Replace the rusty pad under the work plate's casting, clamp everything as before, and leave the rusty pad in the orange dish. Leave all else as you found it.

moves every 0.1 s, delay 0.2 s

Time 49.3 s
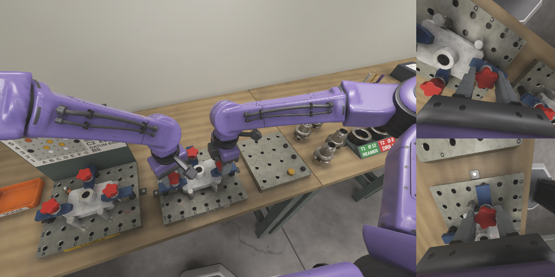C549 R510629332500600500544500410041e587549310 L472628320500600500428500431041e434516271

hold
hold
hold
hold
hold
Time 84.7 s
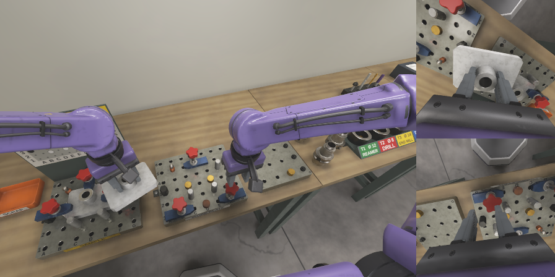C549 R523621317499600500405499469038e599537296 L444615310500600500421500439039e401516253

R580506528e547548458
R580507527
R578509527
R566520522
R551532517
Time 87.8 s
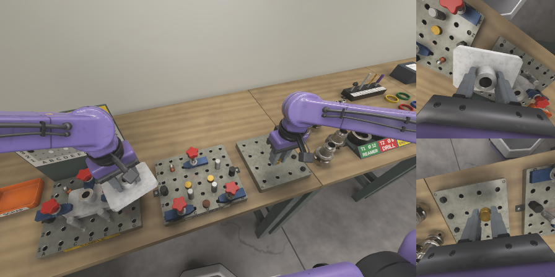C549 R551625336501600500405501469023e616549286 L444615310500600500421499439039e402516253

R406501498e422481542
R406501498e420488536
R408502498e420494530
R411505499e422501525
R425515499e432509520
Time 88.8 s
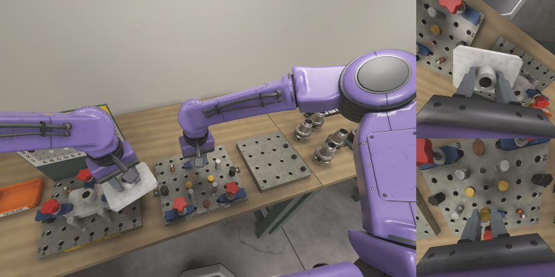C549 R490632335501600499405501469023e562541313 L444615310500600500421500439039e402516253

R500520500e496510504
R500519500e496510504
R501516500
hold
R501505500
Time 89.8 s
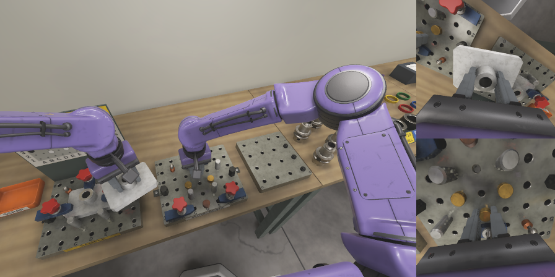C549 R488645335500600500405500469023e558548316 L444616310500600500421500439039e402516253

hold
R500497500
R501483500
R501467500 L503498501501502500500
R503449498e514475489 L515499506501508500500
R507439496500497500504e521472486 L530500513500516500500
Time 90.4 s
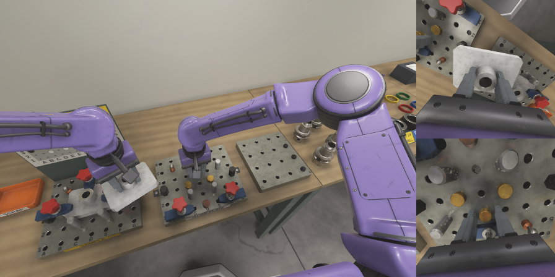C549 R488644335500600500405500469038e558547315 L444616310500600500421500439039e402516253

R518445491501483502500e536480487 L546503521500524500500
R530459487502466504500e551491488 L556508526500529500500
R542476482503452505500e565505488 L554520526500524500500
R549486478503444506500e573517486 L548530523500515499500
R553492475503440506500e576525481 L542532519
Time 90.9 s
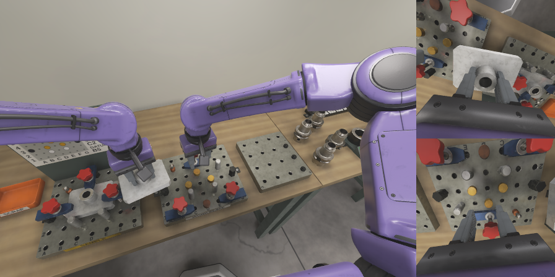C549 R493625334498600501410499456042e569539311 L455617316499600500410499457039e408518263

R554494474504438506500e576531475 L539527516
R555495473504438506500e573535469 L541517514
R554497473504439506500e567537464 L543508514
R550505474503442506500 L545502514
R542516477503448505500 L544500513
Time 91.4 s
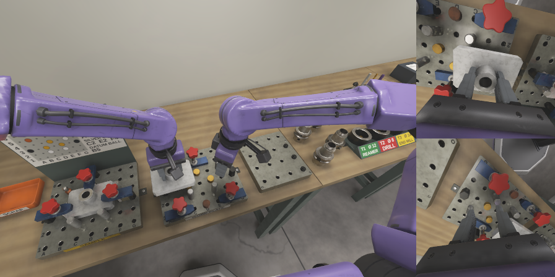C549 R512620325488599500467496406042e598547303 L472628324500600500405500469039e420525278

R526533482502463503500 L539503511
R511548487 L532507509
R500552492 L521512505
R495548495500497500500e494517511 L512515502
R494540496 L506513499
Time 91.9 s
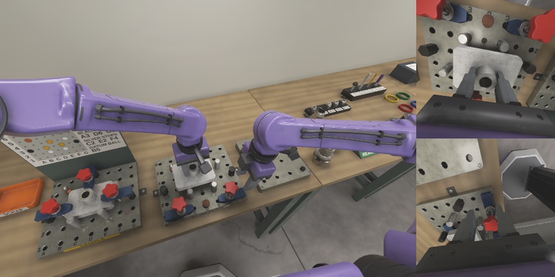C549 R526628317483598495528500404042e613560293 L488630329500600500405500469039e433530284

R495532496 L503507499
R497521497 L502502498
L501500499
L501500499
L500500499
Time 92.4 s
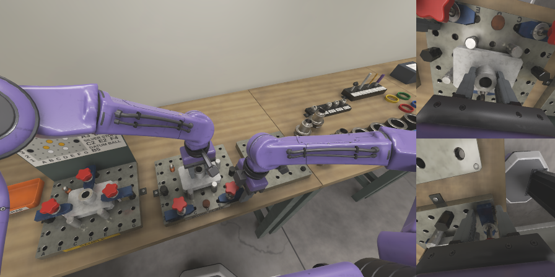C549 R525643315484598494530500405042e611565297 L491635330500600500405500469039e437532286

L500500499
hold
hold
L500501499500500500540
L500501499500500500540
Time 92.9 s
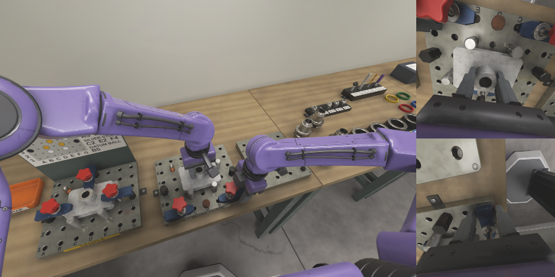C549 R524644315484598495530500405042e611565297 L491636330500600500405500469039e437533286

L500501499500500500540
L500501500500500500514
L500500500
hold
L499499502
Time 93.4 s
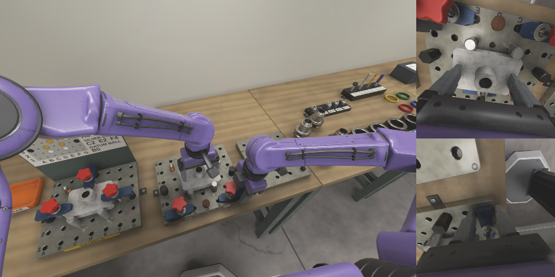C549 R524644315483598495530500405042e611565298 L491636330500600500405500469094e437533287

L496498512e496507505
L493497525e494512508
L490496535
L488496540
L489502537
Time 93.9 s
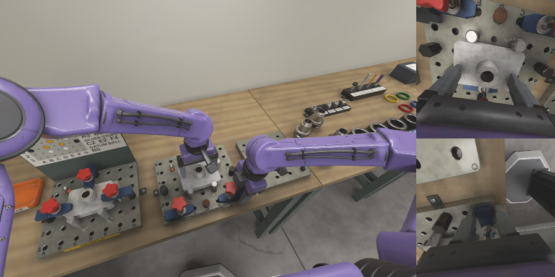C549 R524644316483598495530500405042e611565298 L490635334500600500405500469094e437534288

L491509530
L495517519
L497522510
L499523504
L499521501
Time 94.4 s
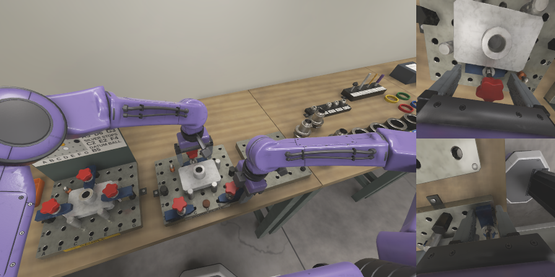C549 R524645315483598495530500405042e611565298 L487638346500600500405500469094e437542292

L500514500
L500508499
hold
hold
hold
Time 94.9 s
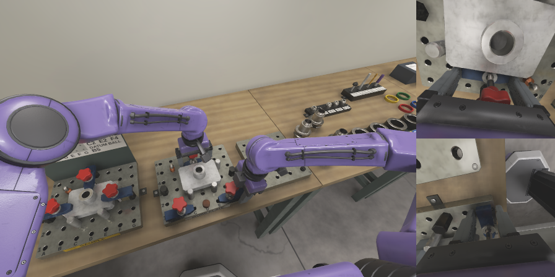C549 R524645315483598495530500405042e611565298 L486644346500600500405500469094e438546293

hold
L500500500500500500460
L500500500500500500460
L500500500500500500460
L500500500500500500490
L500495500500500500490e496500500
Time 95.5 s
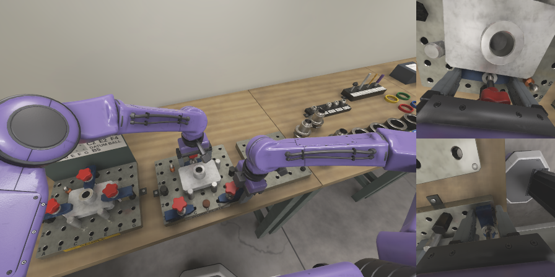C549 R524645315483598495530500405042e611565298 L487645346500600500405500469089e438546293

L500486500500500500490
L500477500
L500472500
L500474499
hold
L499491500500494500500
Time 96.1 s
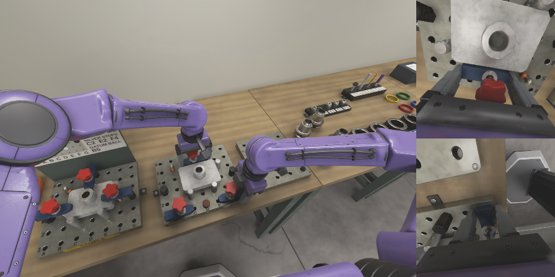C549 R524645315483598495530500405042e611565297 L487639346500600500405500469089e437543292

L499496501500484500500
L498498501500473500500
L498498501500466500500e509494497
L498498501500462500500
L498498501500460500500
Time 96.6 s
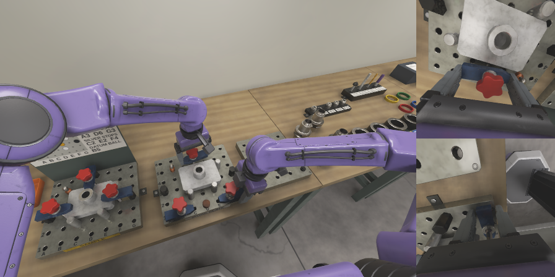C549 R524645315483598495530500405042e611565297 L486636346500600500412500453089e438540291

L497498501500459500500
L497499500500459500500
L497499500500461500500e510493496
L498500499500463500500
L498500500500470500500
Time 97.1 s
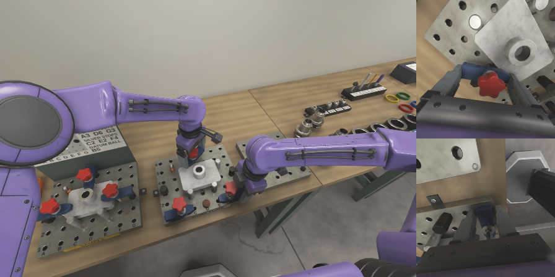C549 R524644315484598495530500405042e611565297 L485635347500600500449500414089e442537289

hold
L499499500500491500500
hold
hold
hold
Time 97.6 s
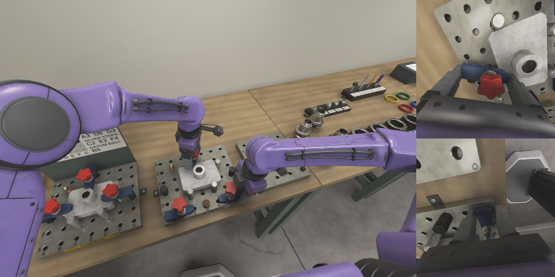C549 R524645315483598495530500405042e611565298 L485636347500600500478500402089e445536288

L500499499
L500500499500500500510
hold
hold
hold
L500496500500501500500
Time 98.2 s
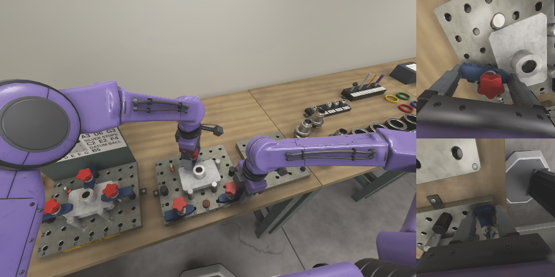C549 R524645315483598495530500405042e611565298 L484636347500600500479500402094e445536288

L500487501500503500500
L501483501500512499500
L502486502500527498500
L503492503499543498500e481510507
L502497504498556498500e478518511
L502499505497564497500e478523513
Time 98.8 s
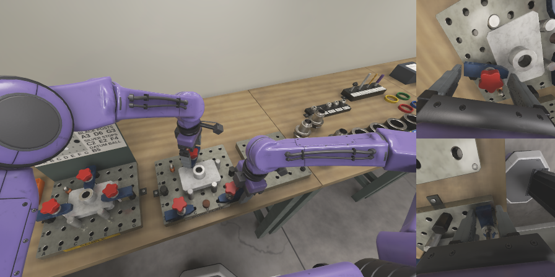C549 R524645315483598495530500405042e611565298 L485632347501600500468500405094e444534287

L502500506497569498500e481526513
L502501505497569498500
L502501505497567499500
L501502506496558499466
L502504507495546500500
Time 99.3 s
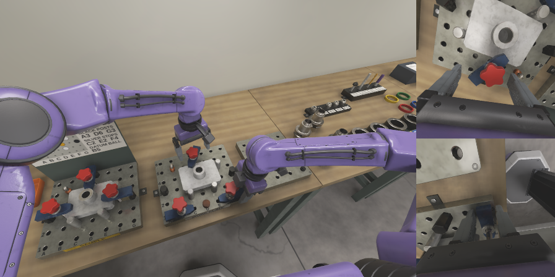C549 R524645315483598495530500405042e611565297 L486631349502600495408500460094e436543292

L502508508493532500500
L503512510492518501500
L502513509492508501500
hold
hold
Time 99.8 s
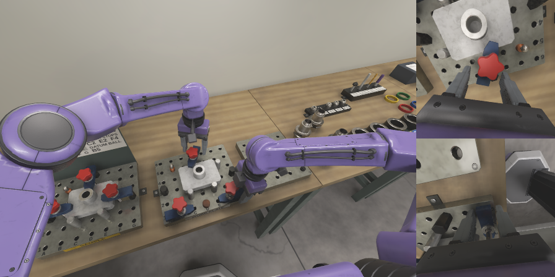C549 R524645315484598495530500405042e611565298 L487633352498599488402500519060e439553296

hold
hold
hold
L500500500500500500460
L500500500500500500460
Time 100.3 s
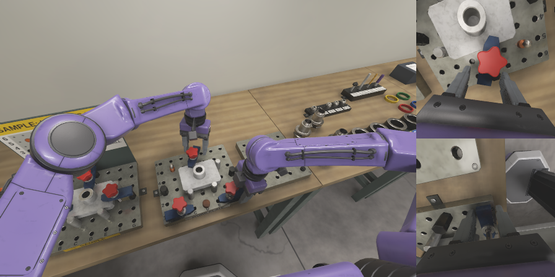C549 R524645315483598495530500405042e611565298 L487636353496598483402500521060e442558297

L500500500500500500460
L500500500500500500473
L499500500500499500500
L497500500500491500500
L494500500500481500500e491497500
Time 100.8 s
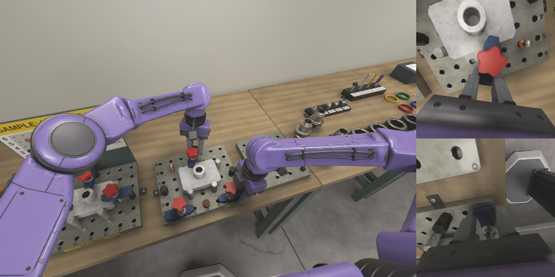C549 R524645315483598495530500405042e611565298 L487636353496598483402500521027e442558297

L492500500500472500500e488494499
L491500500500468500500e487493499
L490500500500467500500e486491498
L491500499500470500500
L493500499500479500500
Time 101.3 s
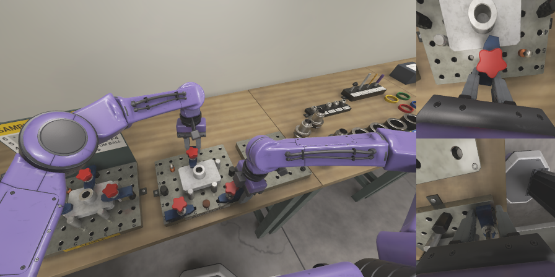C549 R524645315483598495530500405042e611565298 L485636353501599483400500492027e439556297

hold
L499500499500495500500
hold
L500500500
hold
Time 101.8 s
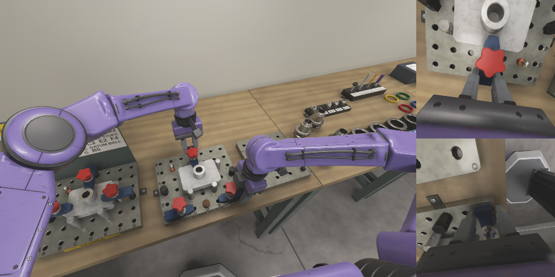C549 R524645315483598495530500405042e611565298 L483636353505598484405500470027e436553296

L500500500500500500530
hold
hold
hold
L500498499501500500500
L502493495504497502500
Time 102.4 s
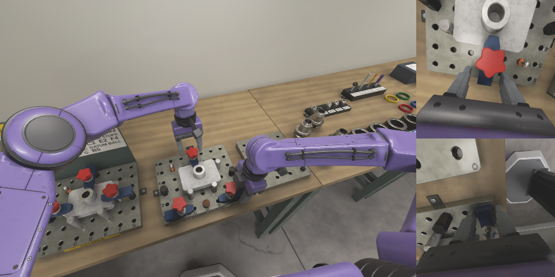C549 R524645315483598495530500405042e611565298 L483636353505598484405500470057e436553296

L503487490507492503500
L504486486508477505500
L504488485507461505500
L504491486506447505500e511464483
L504494487506440505500e517466482
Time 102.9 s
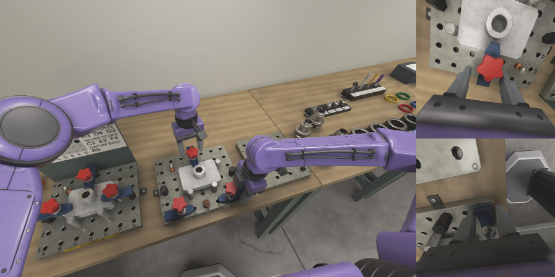C549 R524645315483598495530500405042e611565298 L484632350504600491410499457057e435547294

L503495488505444505500e519471483
L502496490504453504500
L501497493502469502500
L500499496501483501500
L500500499
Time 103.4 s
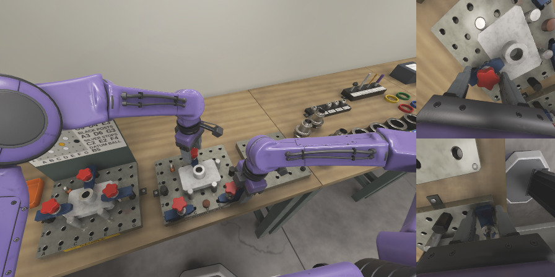C549 R524645315483598495530500405042e611565298 L485630346500600500459500409057e441534287

hold
hold
hold
L500500500500500500460
L500500500500500500460
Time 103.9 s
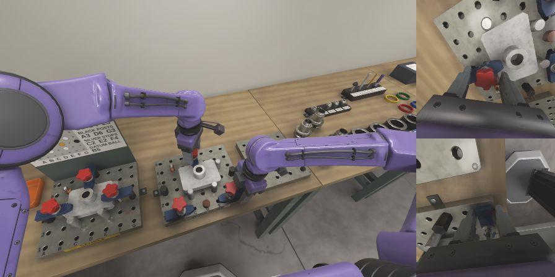C549 R524645315483598495530500405042e611565298 L485630345500600500469500405057e443532286

L500500501500500500460
L500500501501500500490
L500500501501504500490
L500500501500525500490
L500500501500548500500
L500500501500568500500e475514510
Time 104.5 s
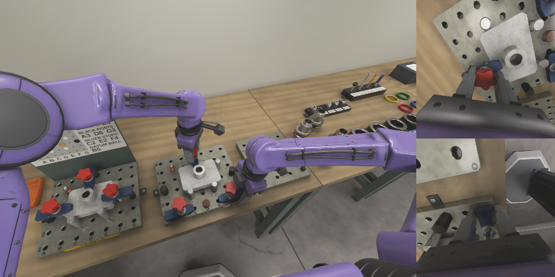C549 R524645315483598495530500405042e611565298 L485630345500600500468500405040e443532286

L501500501500577499500
L501500501500581499500
L501500501500583499500e472523511
L501500501500583500500
L502500500499583500500e475527510
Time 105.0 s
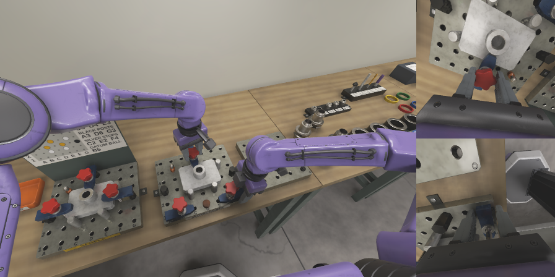C549 R525645315484598495530500405042e611565298 L485630345499600500410500457040e436537289

L502500500499583500500
L502500500499584500500
L502500500499584500500e482528507
L502500499499584500500
L502500499499583500500e486529506
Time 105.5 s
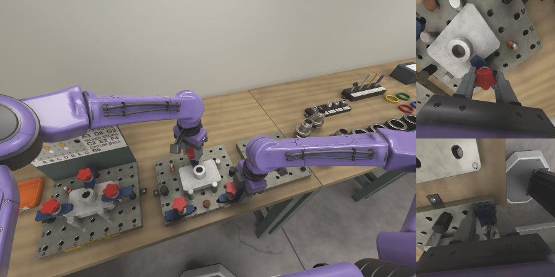C549 R525645315484598495530500405042e611565297 L485630345500600501421499562040e426546292

L502500499499583500500
L501500498500583501500e490528505
L501500498500584501500
L501500498500584501500e492527503
L501500498500584501500
